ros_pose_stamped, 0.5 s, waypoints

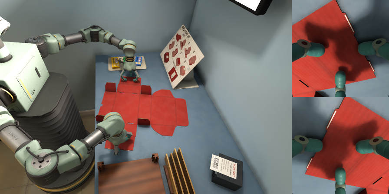R 541 -182 10, 2 15 -99, 2 99 15, 54, tips 0 -37 136, 29 17 135, -29 17 135. L 549 317 10, 2 -16 -99, 2 99 -16, 54, tips 0 37 136, 30 -17 135, -30 -17 135. Base. Camera 651 -631 870, 1 67 -74, 100 4 5
right_pose: {position: {x: 0.5411, y: -0.1825, z: 0.0103}, orientation: {x: 0.013, y: 0.997, z: 0.075, w: 0.010}}
right_gripper: {position: 0.0537}
right_thumb: {thumb_x: 0.0000, thumb_y: -0.0375, thumb_z: 0.1362}
right_index: {index_x: 0.0292, index_y: 0.0166, index_z: 0.1353}
right_middle: {middle_x: -0.0290, middle_y: 0.0167, middle_z: 0.1352}
left_pose: {position: {x: 0.5492, y: 0.3168, z: 0.0102}, orientation: {x: 0.008, y: 0.997, z: -0.079, w: 0.009}}
left_gripper: {position: 0.0542}
left_thumb: {thumb_x: 0.0000, thumb_y: 0.0374, thumb_z: 0.1360}
left_index: {index_x: 0.0295, index_y: -0.0168, index_z: 0.1349}
left_middle: {middle_x: -0.0295, middle_y: -0.0168, middle_z: 0.1350}
base: {forward: 0.0000, left: 0.0000, turn_left: 0.000}

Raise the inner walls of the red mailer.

right_pose: {position: {x: 0.5403, y: -0.1609, z: 0.0659}, orientation: {x: 0.011, y: 0.983, z: 0.183, w: 0.011}}
right_gripper: {position: 0.0402}
right_thumb: {thumb_x: 0.0000, thumb_y: -0.0313, thumb_z: 0.1348}
right_index: {index_x: 0.0295, index_y: 0.0167, index_z: 0.1354}
right_middle: {middle_x: -0.0292, middle_y: 0.0169, middle_z: 0.1353}
left_pose: {position: {x: 0.5486, y: 0.2952, z: 0.0660}, orientation: {x: 0.013, y: 0.983, z: -0.183, w: 0.008}}
left_gripper: {position: 0.0408}
left_thumb: {thumb_x: 0.0000, thumb_y: 0.0313, thumb_z: 0.1346}
left_index: {index_x: 0.0300, index_y: -0.0166, index_z: 0.1353}
left_middle: {middle_x: -0.0291, middle_y: -0.0172, middle_z: 0.1352}
base: {forward: 0.0002, left: 0.0001, turn_left: 0.000}
